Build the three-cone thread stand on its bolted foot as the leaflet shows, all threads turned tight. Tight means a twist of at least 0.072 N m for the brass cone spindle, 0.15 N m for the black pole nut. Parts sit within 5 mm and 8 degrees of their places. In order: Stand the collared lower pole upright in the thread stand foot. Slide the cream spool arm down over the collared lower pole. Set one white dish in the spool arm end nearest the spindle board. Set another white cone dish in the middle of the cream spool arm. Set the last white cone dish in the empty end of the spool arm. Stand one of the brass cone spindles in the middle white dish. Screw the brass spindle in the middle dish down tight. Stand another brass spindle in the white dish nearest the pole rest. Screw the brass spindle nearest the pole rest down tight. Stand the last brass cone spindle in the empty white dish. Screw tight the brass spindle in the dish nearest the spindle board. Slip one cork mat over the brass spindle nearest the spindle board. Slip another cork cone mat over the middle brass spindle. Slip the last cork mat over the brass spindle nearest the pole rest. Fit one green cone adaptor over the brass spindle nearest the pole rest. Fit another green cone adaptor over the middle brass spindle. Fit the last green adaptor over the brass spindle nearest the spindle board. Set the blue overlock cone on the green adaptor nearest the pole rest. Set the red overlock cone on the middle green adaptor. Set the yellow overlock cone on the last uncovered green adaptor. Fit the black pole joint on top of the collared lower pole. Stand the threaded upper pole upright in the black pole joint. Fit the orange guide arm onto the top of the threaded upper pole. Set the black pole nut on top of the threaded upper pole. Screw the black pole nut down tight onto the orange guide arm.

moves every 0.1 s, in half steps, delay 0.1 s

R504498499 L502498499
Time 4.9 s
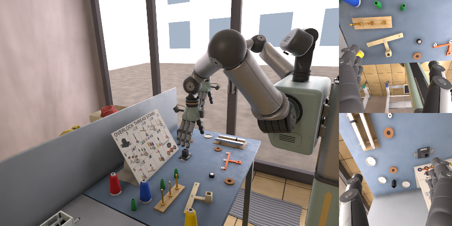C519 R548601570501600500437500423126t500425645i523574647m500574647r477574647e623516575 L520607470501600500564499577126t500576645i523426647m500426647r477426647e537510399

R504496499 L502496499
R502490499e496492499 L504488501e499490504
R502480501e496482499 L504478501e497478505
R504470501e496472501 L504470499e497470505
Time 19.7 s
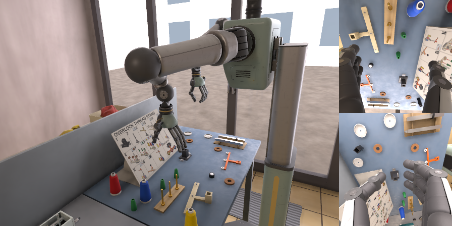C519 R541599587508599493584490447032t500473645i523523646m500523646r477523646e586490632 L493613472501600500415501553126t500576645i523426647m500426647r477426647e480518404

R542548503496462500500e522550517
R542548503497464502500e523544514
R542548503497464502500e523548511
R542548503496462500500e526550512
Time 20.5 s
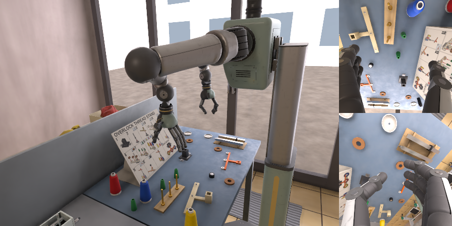C519 R559620589510599492599490501031t500475645i523524646m500524646r477524646e597510638 L493613472501600500415501553126t500576645i523426647m500426647r477426647e480518404

R540546504494464501500e531534504
R542548503495464503500e533540501
R542548503497462502500
R542546503496462500500
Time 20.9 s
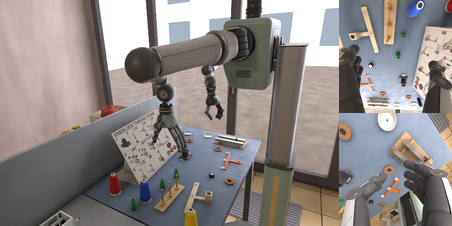C519 R568631590512599490595491528031t500475645i523524646m500524646r477524646e604518638 L493613472501600500415501553126t500576645i523426647m500426647r477426647e480518404

R542546503494464501500e529532498
R543548504494464501500e534534498
R544548503495462503500e523528495
R542548503495462503500e525530494
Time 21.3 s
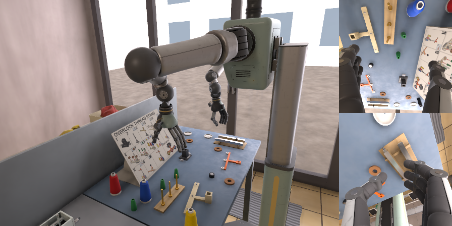C519 R577641590514598490584494554031t500475645i523524646m500524646r477524646e610525638 L493613472501600500415501553126t500576645i523426647m500426647r477426647e480518404

R540546501494464501500e525530494
R542546503496464500500
R539544502497466502500
R533538501497470502500e516522495
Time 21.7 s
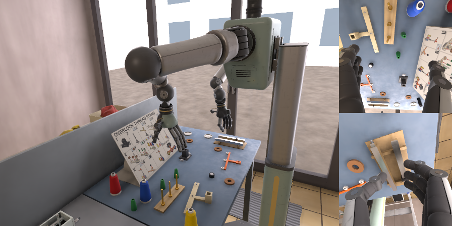C519 R585652591516598490566497575031t500475645i523524646m500524646r477524646e614531637 L493613472501600500415501553126t500576645i523426647m500426647r477426647e480518404

R527528502497478502500e520520495
R514514501498488501500e512512497
R504504500
hold
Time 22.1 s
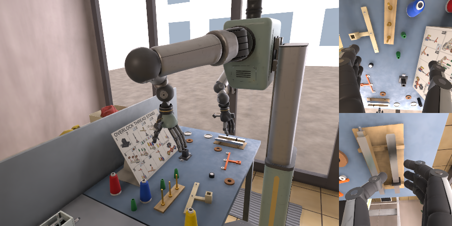C519 R591658591516598490552500585031t500475645i523524646m500524646r477524646e617535636 L493613472501600500415501553126t500576645i523426647m500426647r477426647e480518404

L502498499500498500500
hold
hold
hold
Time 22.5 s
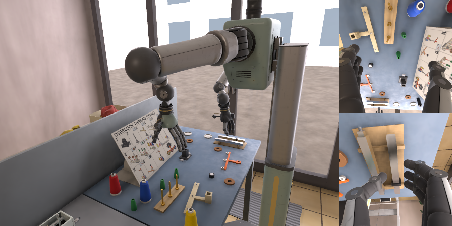C519 R591659591516598490552500585031t500475645i523524646m500524646r477524646e617535636 L493613472501600500415501552126t500576645i523426647m500426647r477426647e480518405

L502500499
R502498499
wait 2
R502516496499500498500
R503536493
R501542494
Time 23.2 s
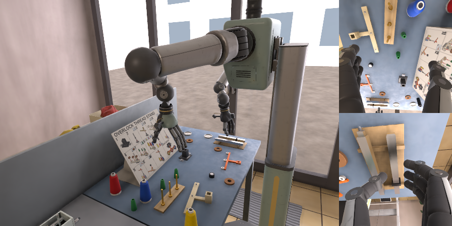C519 R591660591517598490552500585031t500475645i523524646m500524646r477524646e616536636 L493613472501600500415501552126t500576645i523426647m500426647r477426647e480518405

R501534497
R502518499
hold
R503500498
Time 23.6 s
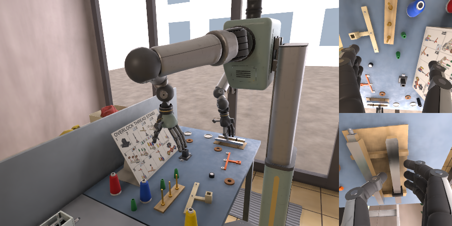C519 R591667591517598490552500585031t500475645i523524646m500524646r477524646e613540634 L493613472501600500415501552126t500576645i523426647m500426647r477426647e480518405

hold
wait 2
Rt500503500i500497500m500497500r500497500
Rt500504500i500496500m500496500r500496500
Rt500504500
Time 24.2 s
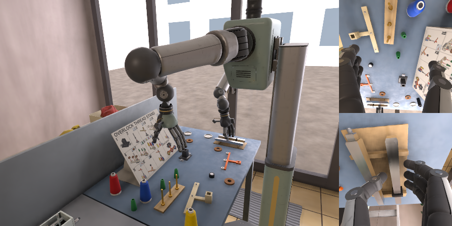C519 R591667591517598490552500585031t500475645i523524646m500523646r477523646e614540634 L493613472501600500415501552126t500576645i523426647m500426647r477426647e480518405

Rt500504500i500496500m500496500r500496500
Rt500504500i500496500m500496500r500496500
Rt500504500i500496500m500496500r500496500
Rt500504500i500496500m500496500r500496500
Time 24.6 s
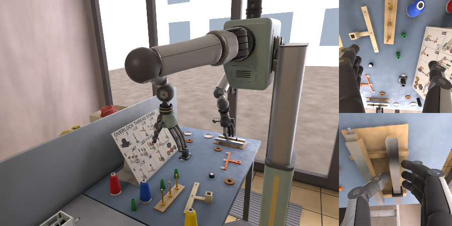C519 R591667591517598490552500585021t500479645i523519646m500519646r477519646e614540634 L493613472501600500415501552126t500576645i523426647m500426647r477426647e480518405

Rt500504500i500496500m500496500r500496500
Rt500504500i500496500m500496500r500496500
Rt500504500i500496500m500496500r500496500
Rt500499500i500499500m500501500r500501500
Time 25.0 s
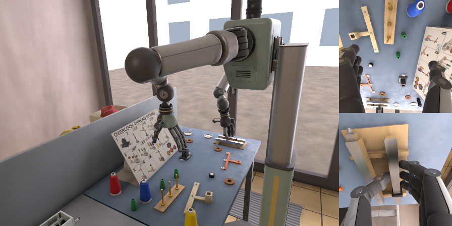C519 R591667591517598490552500585013t500483645i523514646m500514646r477514646e614540634 L493613472501600500415501552126t500576645i523426647m500426647r477426647e480518405

Rt500509497i500497499m500496499r500496499
Rt500518492i500492497m500492497r500492497
Rt500525487i500488495m500487495r500487495
R500484500t500523488
R496454500497504499500i500486495m500486495r500486495
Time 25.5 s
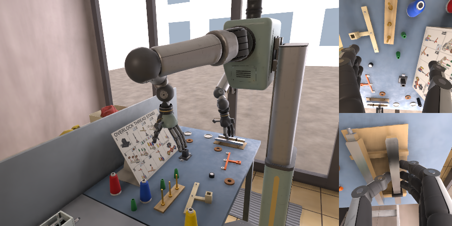C519 R591667591517598490552500585010t500486644i523514646m500514646r477514646e614540634 L493613472501600500415501552126t500576645i523426647m500426647r477426647e480518405

R488448503496514498500
R476466507497526495500r500486494
R470484512496534493500
R465490512494536494500
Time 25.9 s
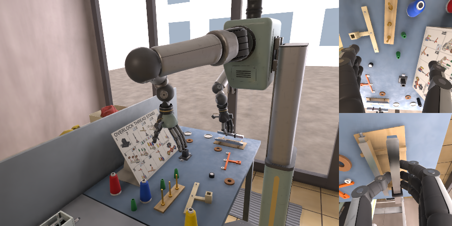C519 R588659591518597486561500580010t500486644i523513647m500514647r477514647e616536636 L493613472501600500415501552126t500576645i523426647m500426647r477426647e480518405

R467492511494536494500
R467492511494536494500
R467490511494536494500
R467490511494536494500
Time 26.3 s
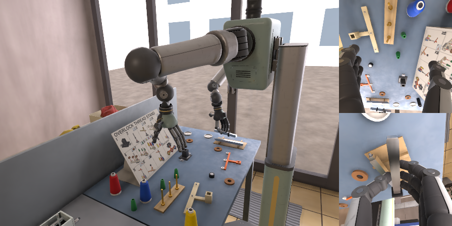C519 R580657594517596477580500560010t500486644i523513647m500514647r477514646e614535636 L493613472501600500415501552126t500576645i523426647m500426647r477426647e480518405

R467492511494536494500
R469492510494536494500e491496501
R467490511495538496500e491496501
R467490511494538494500
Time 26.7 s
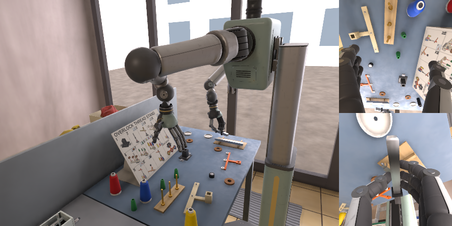C519 R573656596514594469593498536010t500486644i523513647m500514647r477514646e613535636 L493613472501600500415501552126t500576645i523426647m500426647r477426647e480518405

R469490510494536494500
R470490509494536494500
R469490510493536493500
R469490507493536493500
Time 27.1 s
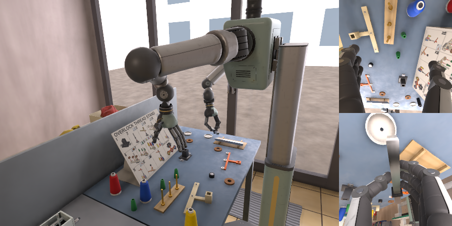C519 R565654599508592461599495509010t500486644i523513647m500514647r477514646e612535636 L493613472501600500415501552126t500576645i523426647m500426647r477426647e480518405

R470490504493536493500
R471490506492536491500
R472490503492534491500
R471490502494534490500
